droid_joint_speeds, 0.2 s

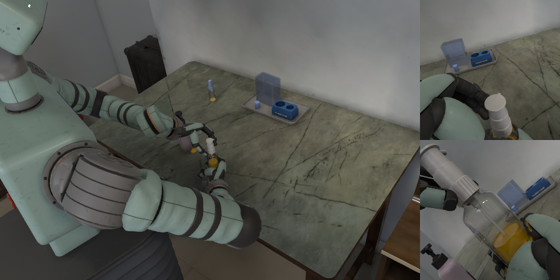R joints 47 23 -95 70 61 51 60, 408 83 90, -10 99 5, 99 10 1, 0, tips -17 16 83, 19 32 67, 5 24 64. L joints 38 34 -62 124 35 -104 146, 408 36 161, 21 -46 -86, -91 -40 -1, 35, tips 13 -16 105, 18 -63 105, 3 -63 105. Torso joints 303. Base. Camera -11 -693 887, 39 66 -64, 79 -60 -14

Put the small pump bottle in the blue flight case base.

[0.00, 0.00, 0.00, 0.00, 0.00, 0.00, 0.00, 1.00, 0.000, 0.000, 0.000, 0.000, 0.000, 0.000, 0.000, 0.000, 0.000, 0.03, -0.11, 0.02, -0.03, 0.11, -0.21, 0.00, 0.68, 0.000, -0.005, 0.000, 0.000, 0.007, 0.000, 0.000, 0.005, 0.000, 0.000, 0.000, 0.000, 0.00]
